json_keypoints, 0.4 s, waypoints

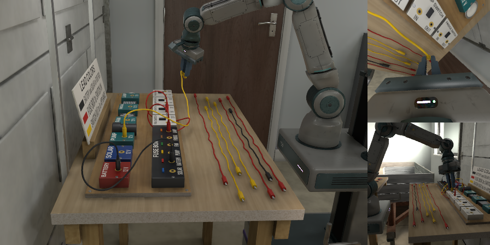R 553 -187 930, 7 -39 -92, 71 -63 32, 11. Base. Camera 672 1223 1266, -8 -93 -36, -100 7 3
{"arm": {"points": [544.1, -140.6, 1040.3, 541.5, -177.5, 925.1, 563.5, -197.1, 935.0]}, "base": [0.0, 0.0, 0.000]}

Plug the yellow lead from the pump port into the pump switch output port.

{"arm": {"points": [560.6, -157.5, 1069.0, 581.7, -174.8, 951.7, 591.4, -191.3, 957.6]}}
